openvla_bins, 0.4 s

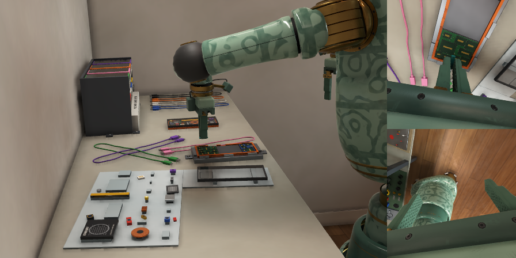R 486 -122 1606, 4 95 30, 76 -23 61, 110. L 29 15 1424, 3 95 31, 21 29 -93, 6. Base. Camera 1285, -3 -95 -31

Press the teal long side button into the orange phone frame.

128 128 128 128 128 128 255 147 135 159 129 146 134 13 128 128 128
